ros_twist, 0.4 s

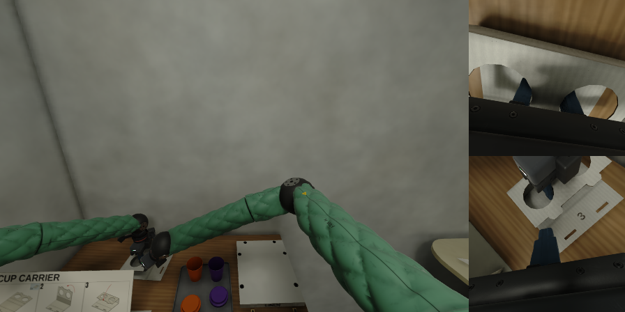R 783 251 884, 41 44 -80, 73 -68 0, 0. L 896 321 794, 0 0 -100, 97 -23 0, 35. Base. Camera 159 -11 1563, 93 -15 -32, -16 -99 0

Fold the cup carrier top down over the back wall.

right_twist: {linear: {x: 0.038, y: 0.149, z: 0.009}, angular: {x: 0.29, y: -0.27, z: -0.01}}
right_gripper: {position: 0.000}
left_twist: {linear: {x: 0.000, y: 0.001, z: 0.000}, angular: {x: 0.00, y: 0.00, z: 0.00}}
left_gripper: {position: 0.050}
cmd_vel: {linear: {x: 0.000, y: 0.000}, angular: {z: 0.000}}
